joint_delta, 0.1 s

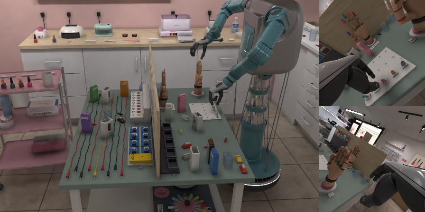R joints 49 75 -90 129 -24 -25 101, 385 -196 207, 28 36 -89, 84 36 41, 58, tips 15 10 124, 21 83 125, 4 83 125. L joints 65 54 -122 119 -1 -61 109, 344 243 62, -1 1 -100, -100 -1 1, 5, tips 15 -32 124, 15 -61 125, 6 -43 74. Torso joints 418. Base. Camera 765 1960 921, -5 -89 -45, -100 5 0

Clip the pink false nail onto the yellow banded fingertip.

R500500500500500500500501t500500500i500500500m500499500 L495502500495493505503499t500500500i500500500m500500500
